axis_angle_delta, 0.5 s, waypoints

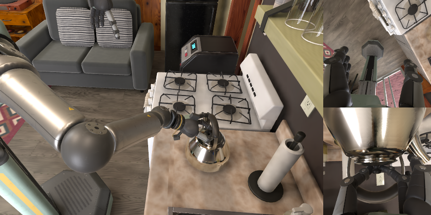R 572 -605 1000, 70 -54 -46, 60 80 -2, 12, tips 0 -17 144, 23 77 145, 0 13 144, -23 77 145. L 479 -76 1278, 0 0 -100, 0 -100 0, 126, tips 0 76 145, 23 -74 147, 0 -74 147, -23 -74 147. Camera 51 -863 1640, 50 53 -68, 73 -68 0

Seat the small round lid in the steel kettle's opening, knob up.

right position: 0.0 0.1 0.2; rotation: -0.29 0.96 -0.06 0.6; gripper: 0.1; thumb: 0.0 1.0 -0.4; index: 0.0 0.0 0.0; middle: 0.0 -1.3 -0.5; ring: 0.0 0.0 0.0
left position: 0.0 0.0 0.0
